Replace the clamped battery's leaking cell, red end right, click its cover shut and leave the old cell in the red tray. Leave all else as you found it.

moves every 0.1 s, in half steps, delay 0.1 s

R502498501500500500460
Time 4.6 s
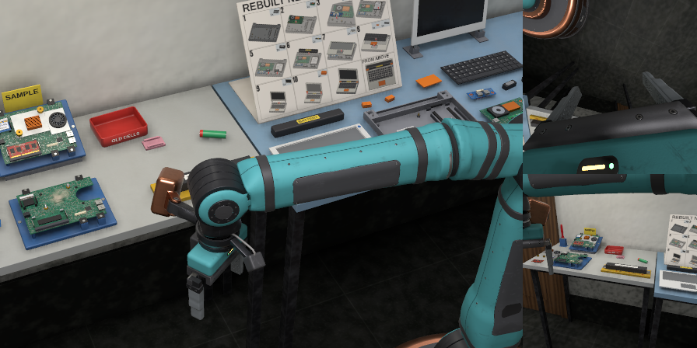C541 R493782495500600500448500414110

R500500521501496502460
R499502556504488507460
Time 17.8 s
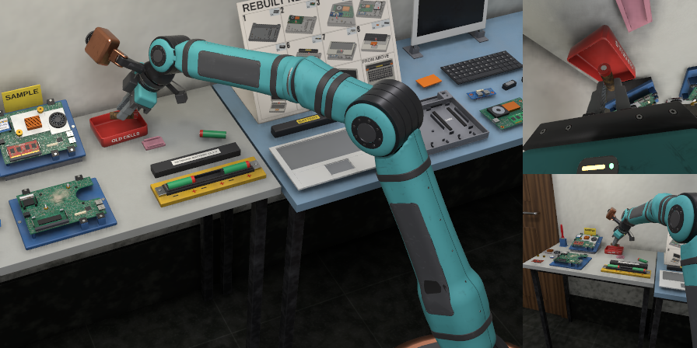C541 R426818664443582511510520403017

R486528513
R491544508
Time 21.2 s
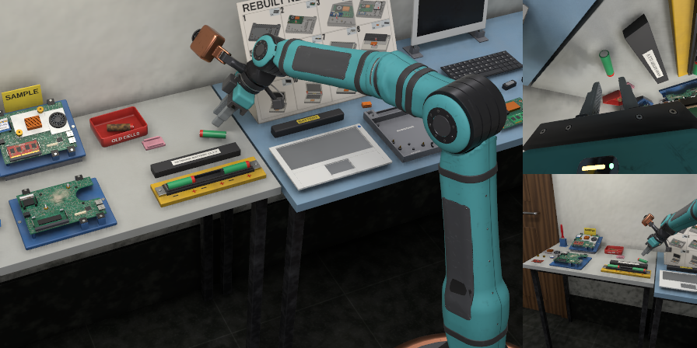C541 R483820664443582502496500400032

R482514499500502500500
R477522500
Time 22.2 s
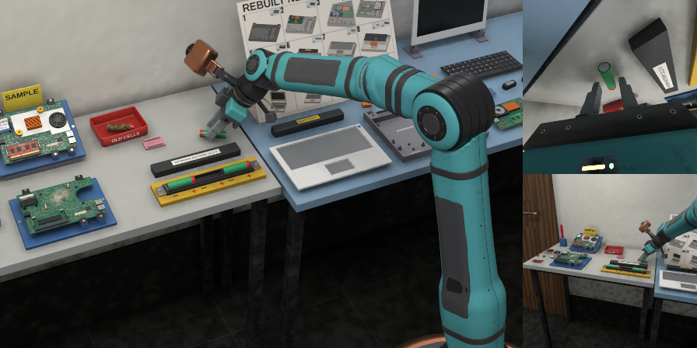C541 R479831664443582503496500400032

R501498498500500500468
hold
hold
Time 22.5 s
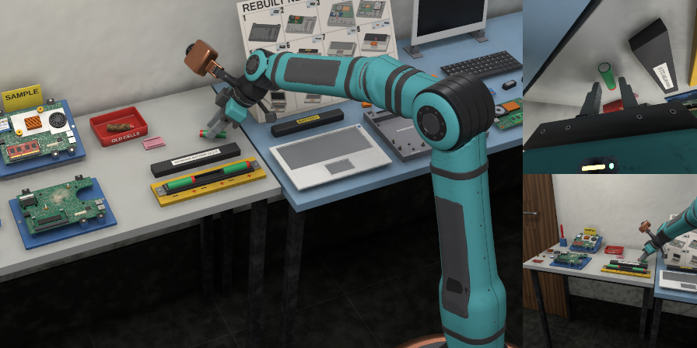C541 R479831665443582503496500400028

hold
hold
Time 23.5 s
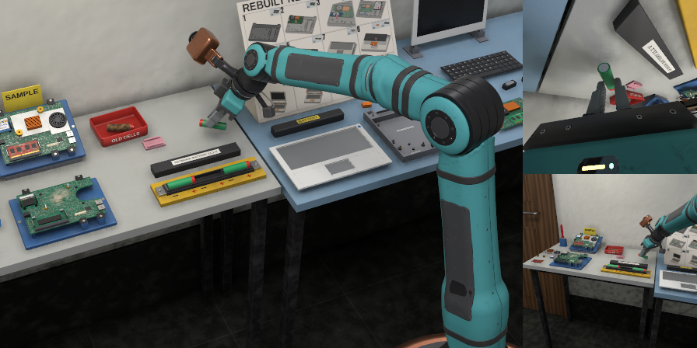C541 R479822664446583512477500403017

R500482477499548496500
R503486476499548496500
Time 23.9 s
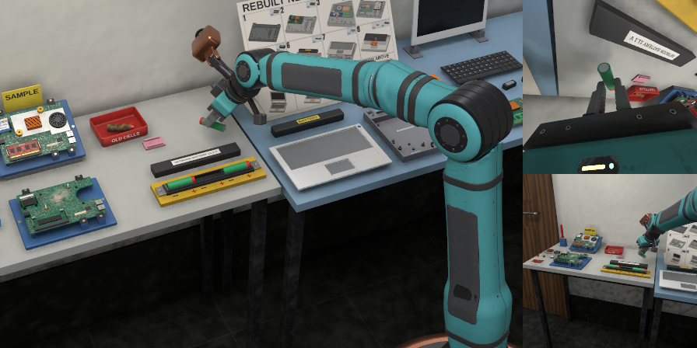C541 R479820661454585527450500413017

R504492472497548497500
R503494474497548497500
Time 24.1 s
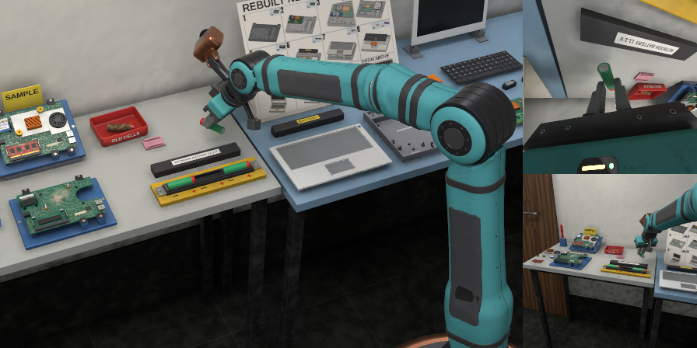C541 R480819658459585532438500421017

R504494472497548497500
R504494472497548497500
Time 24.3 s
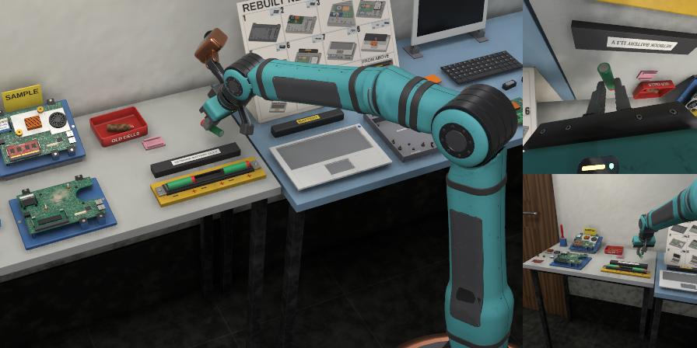C541 R480819656464586537428500431017

R504496472497548497500
R504496472497548497500
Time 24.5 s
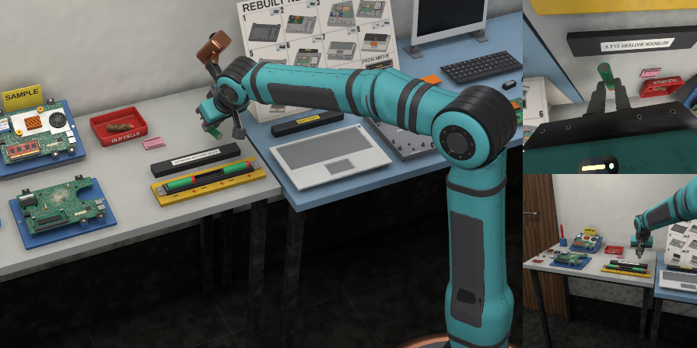C541 R480818653472587542416500445017

R504498472497548497500
R504498472496546499500
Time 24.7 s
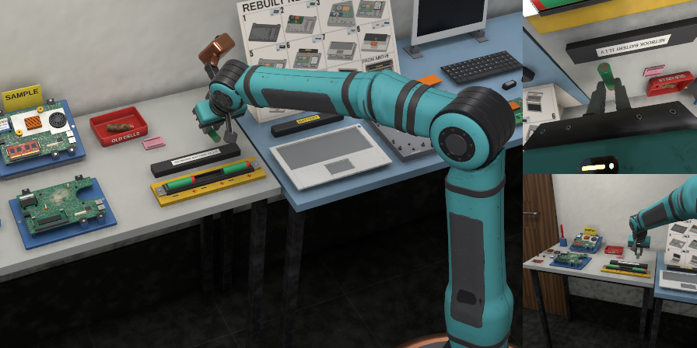C541 R481818651479587544409500458017

R504498472496546499500
R504498472494546498500
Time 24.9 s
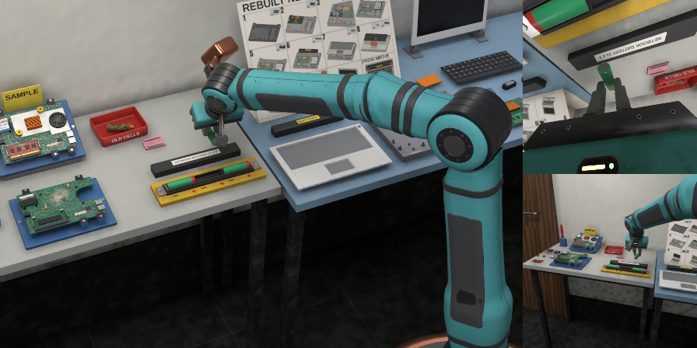C541 R481818649486588546404500471017

R506498473494548498500
R506498471494548498500
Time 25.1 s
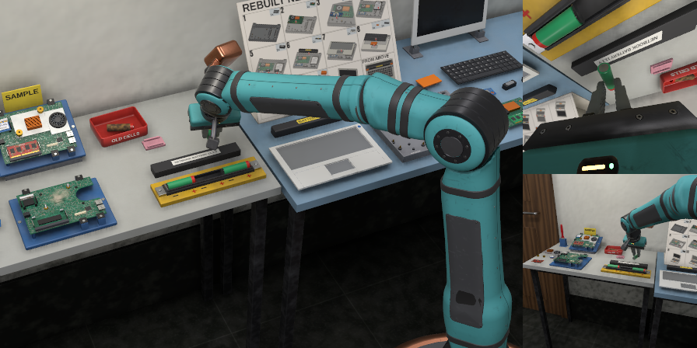C541 R481818647491588546402500481017

R506498471496548499500
R504496470496548501500
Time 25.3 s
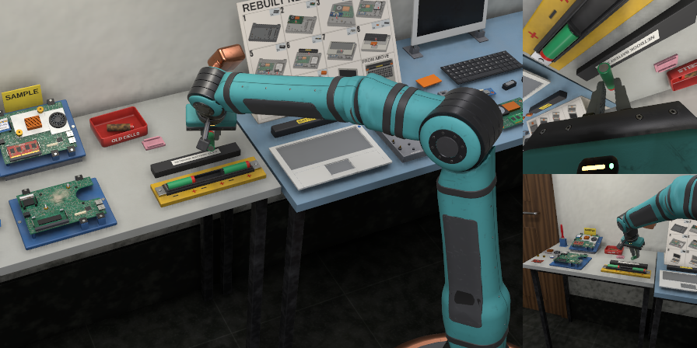C541 R481818644498589545400500496017

R504498470496548501500
R504498470496546501500
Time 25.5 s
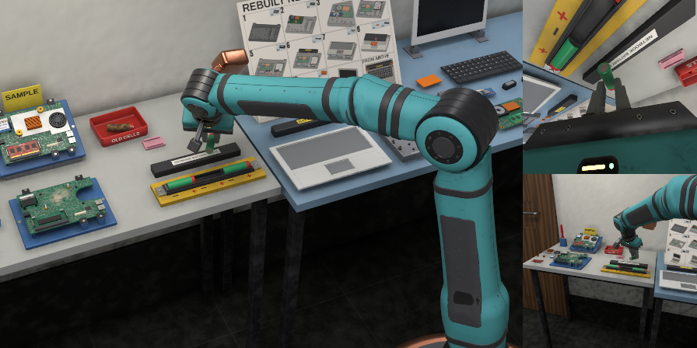C541 R482818642504590544401500511017

R506500471496546501500
R504498470496546501500
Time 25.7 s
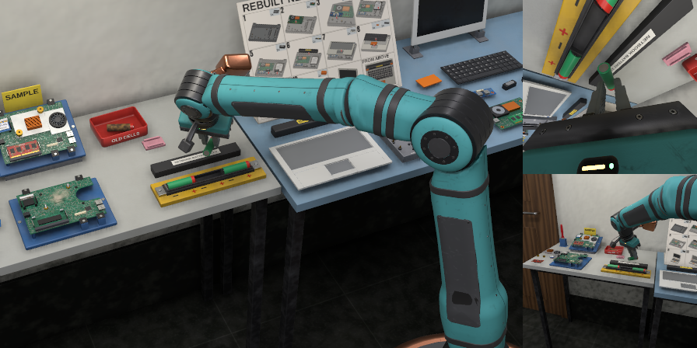C541 R482818639512590542404499528017

R505498468494548500500
R505498468493548502500
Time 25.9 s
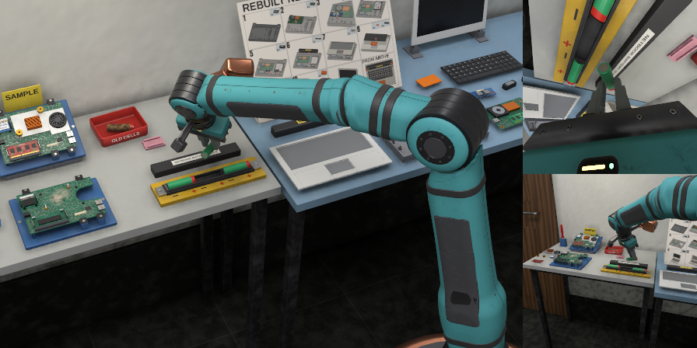C541 R483818637515591539408499538017

R504498470495548503500
R506498471495546503500
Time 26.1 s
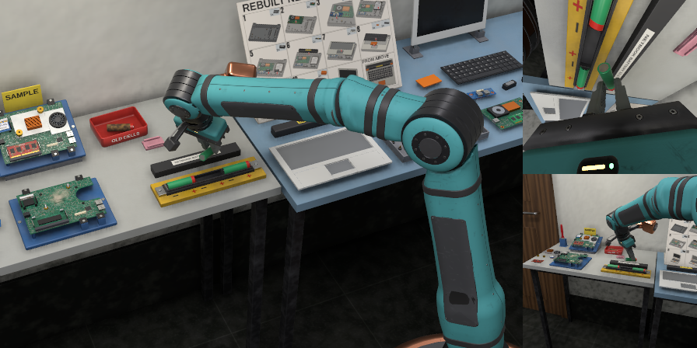C541 R483818634521591535414500551017

R505500468496546501500
R505500468495546503500
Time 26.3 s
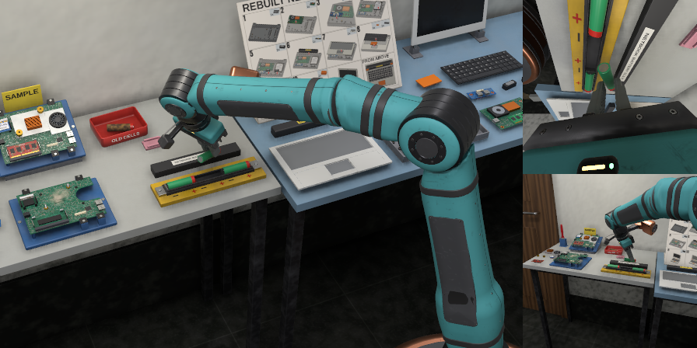C541 R483819632524592531423499563017

R503500468497548503500
R504502470497546503500
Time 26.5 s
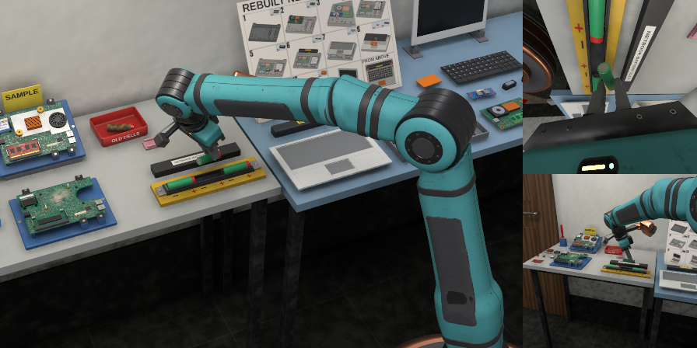C541 R483819629528592526432500573017

R504504472497542503500
R504504480498530501500
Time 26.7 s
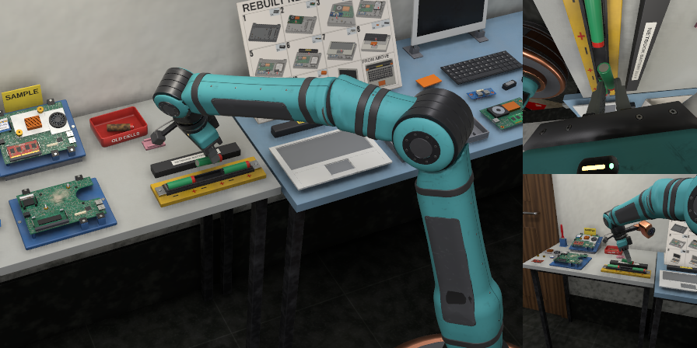C541 R484819626531593520446499584017

R501502488498520501500
R502500494
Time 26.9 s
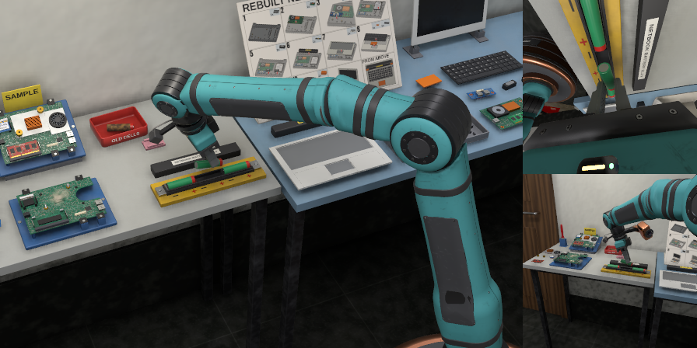C541 R484820624532593517454500589017

hold
hold
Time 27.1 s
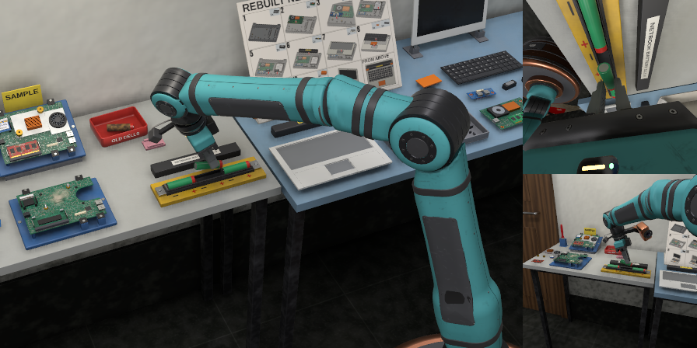C541 R484820624532593515457500590017

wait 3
R502498501
hold
hold
R504506499
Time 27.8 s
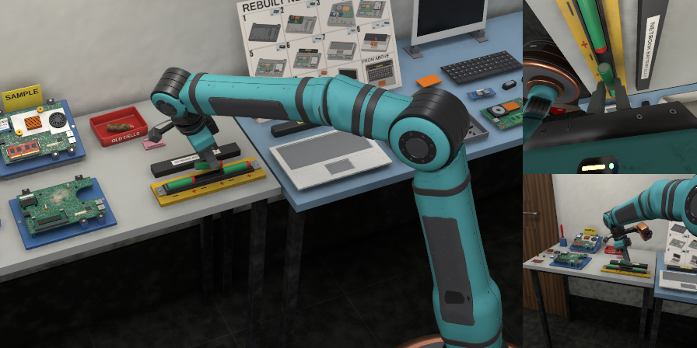C541 R484820624532593515457500590017

R504516499502502501500
R504522499
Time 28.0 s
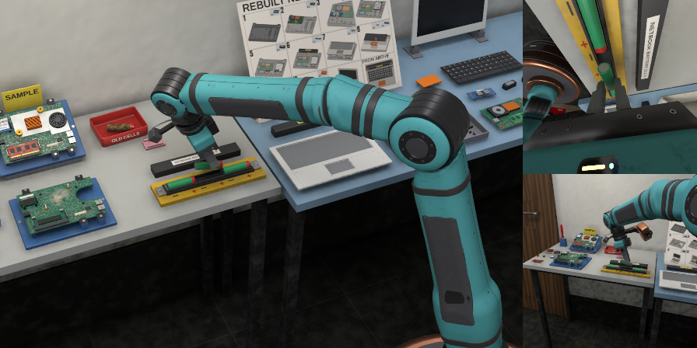C541 R484820624532593515457500590017

R502522499
R502518499505500489500
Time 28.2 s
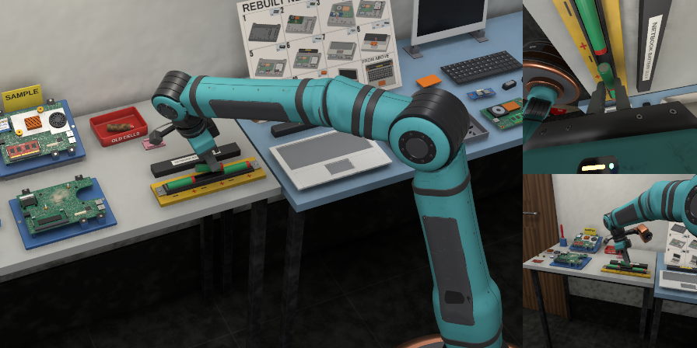C541 R484823624532593516457500590017

R501514498511500476500
R499514498515500469500
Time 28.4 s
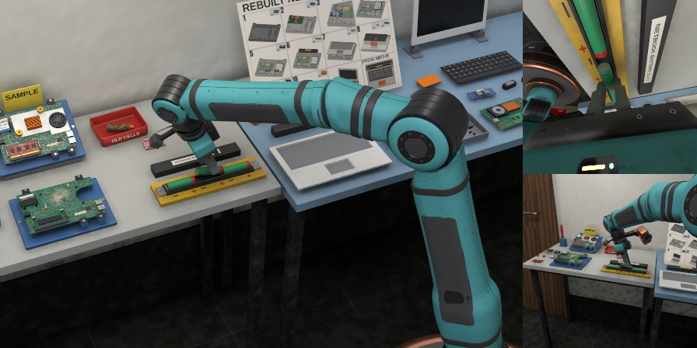C541 R484824624533593516457499590017

R498516499515500469500
R502516501510500478500
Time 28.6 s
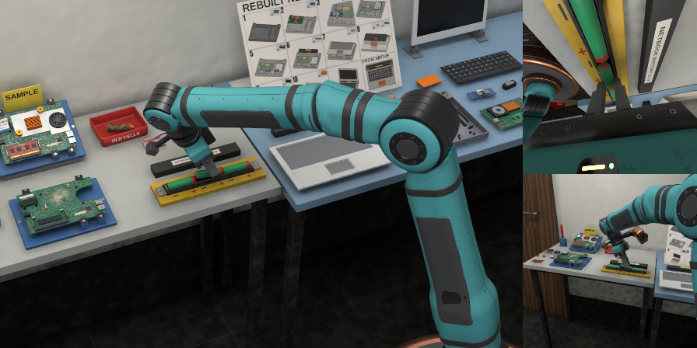C541 R484826623542588520457500590017

R502520499506500485500
R504520501
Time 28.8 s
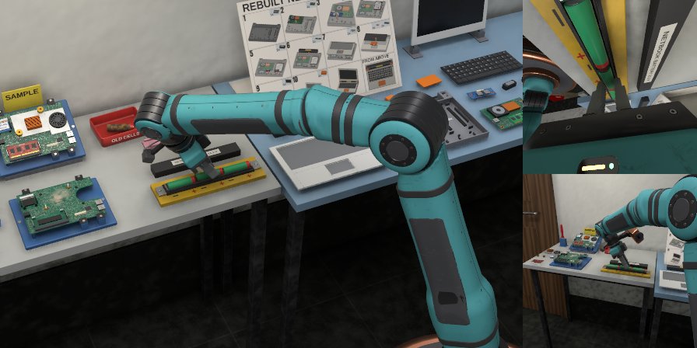C541 R484827623550583524457499590017

hold
R504512501
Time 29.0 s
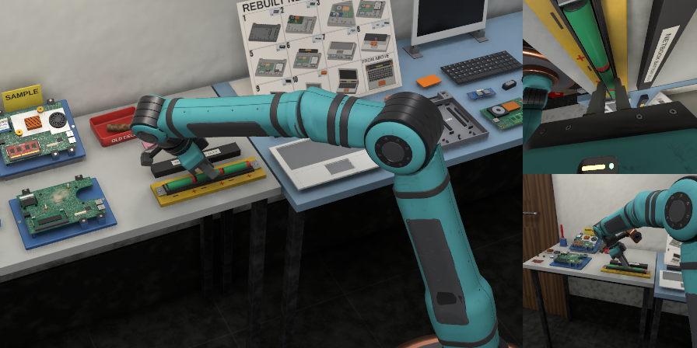C541 R484827623552582525457499590017

R504502501
hold
R504500501
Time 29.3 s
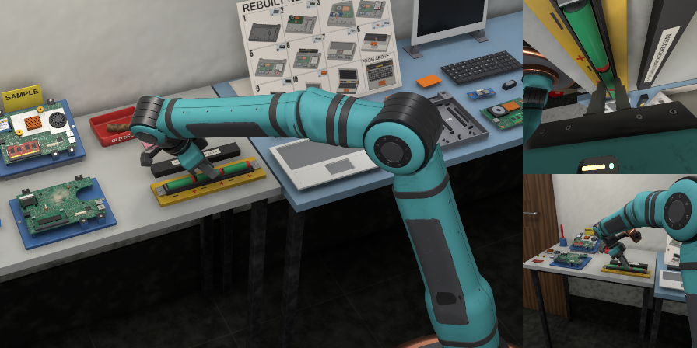C541 R484827623552582525457500590017

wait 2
R504500499499500502510
R504500499499500502507
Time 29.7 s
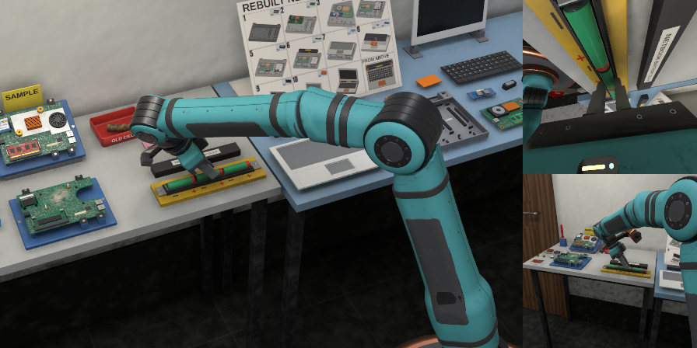C541 R484827623552582525457500590017

hold
hold
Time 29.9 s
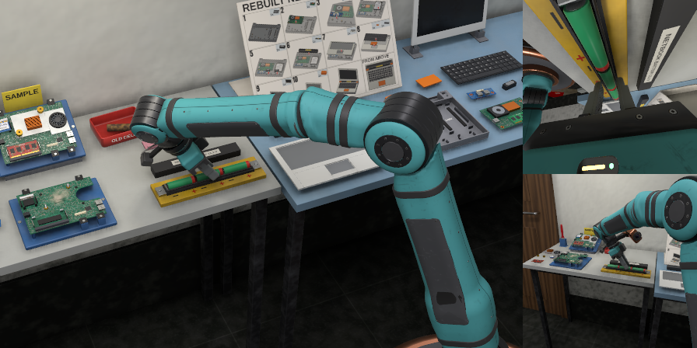C541 R484827623551582524457500590024

R502492501
R501478502
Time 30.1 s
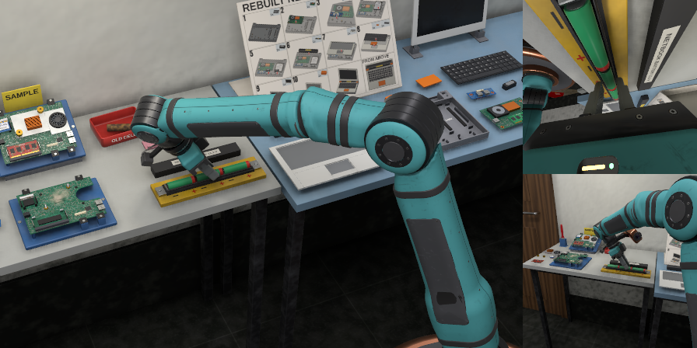C541 R484827623551582525457500590024

R498468506
R495468511
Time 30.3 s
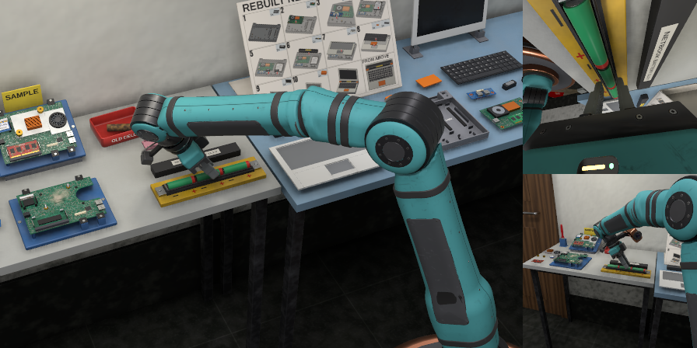C541 R484825624551582524457500590024

R482474528
R462480552
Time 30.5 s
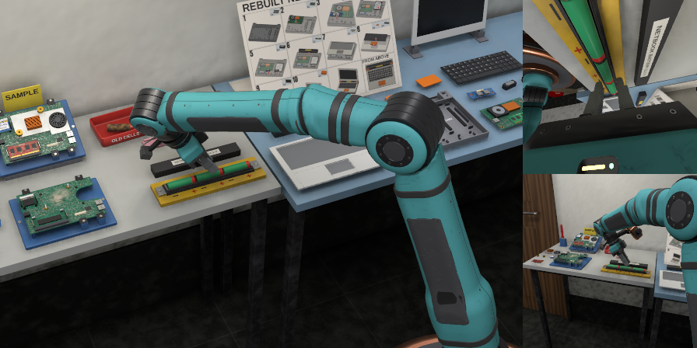C541 R483822625551582524457500590024

R446486572500500500526
R443494577
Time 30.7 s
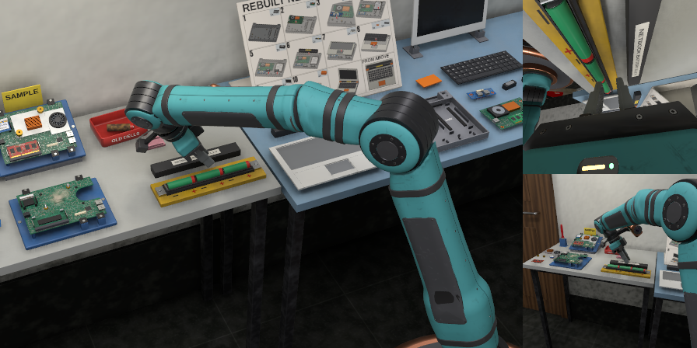C541 R479821629551582524457500590024

R455498562
R475498537
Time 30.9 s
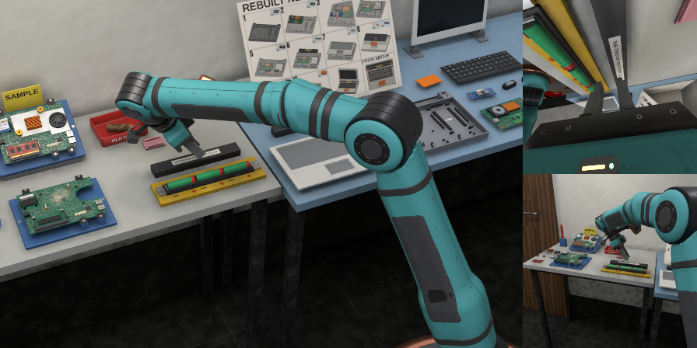C541 R474821636551582524457500590024

hold
hold
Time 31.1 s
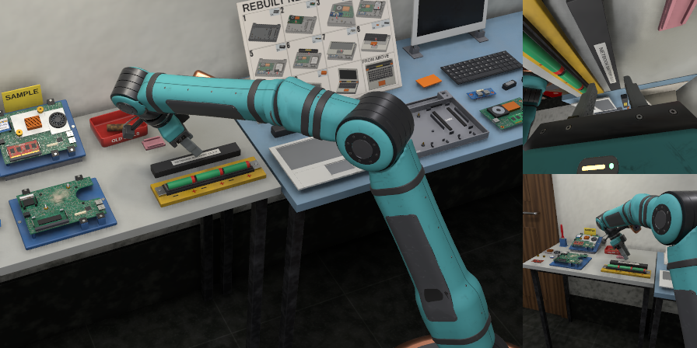C541 R472821639551582524457500591050

hold
hold
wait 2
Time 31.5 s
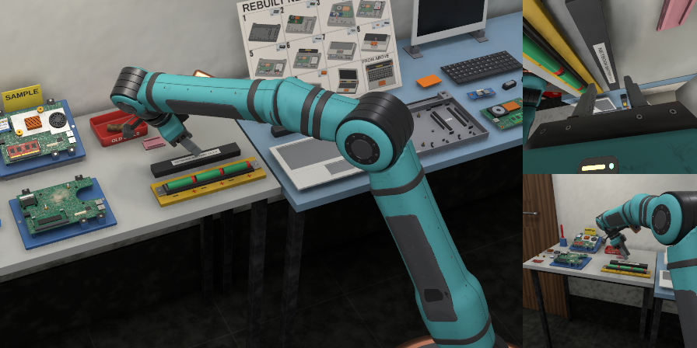C541 R472821639551582524457500590050

R510510503500498500496
R517524505
R517546505
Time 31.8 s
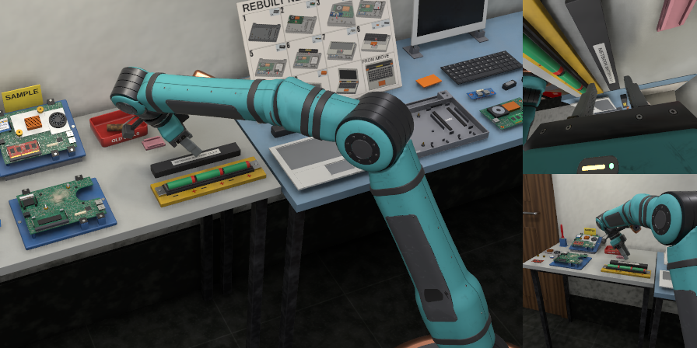C541 R472821639551582525457500590046

R512560503
R506552502
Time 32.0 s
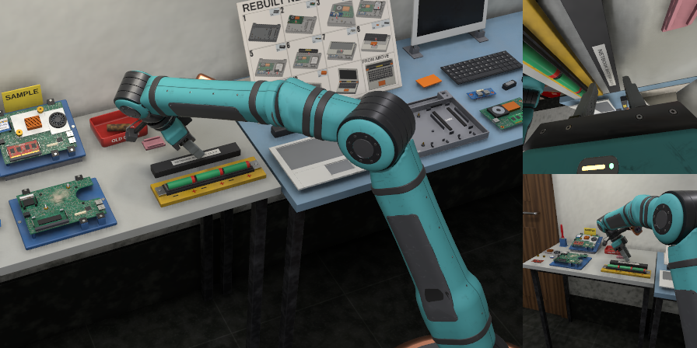C541 R474825640551582525457500590046

R502530501
R502508499
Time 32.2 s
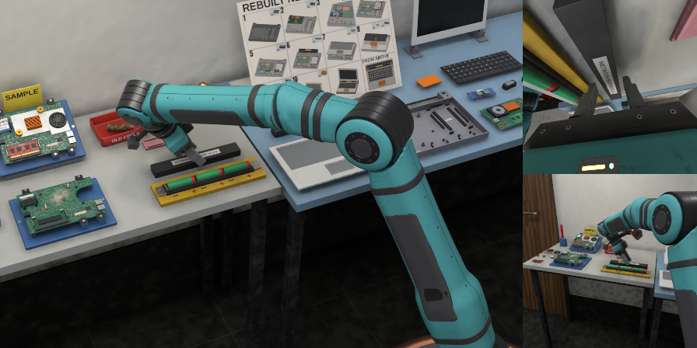C541 R474831640551582525456500590046

hold
hold
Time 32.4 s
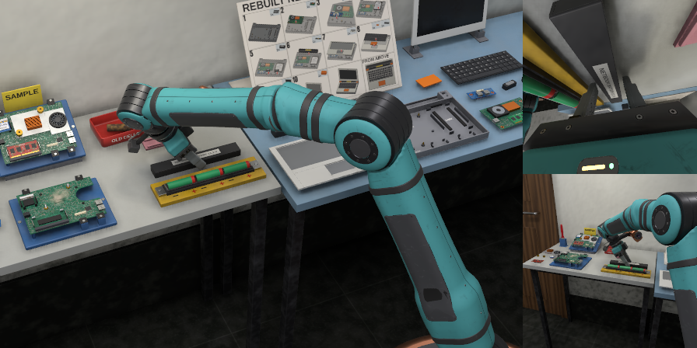C541 R474832640551582525457500590046

R502498501500500500460
R502498501500500500460
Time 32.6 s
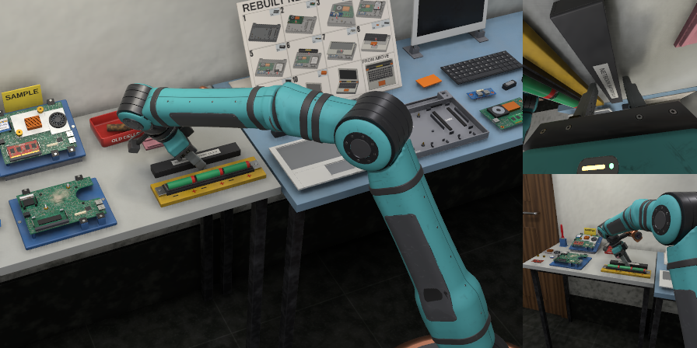C541 R474832640551582525457500590046

R502498501500500500460
R501498498500500500490
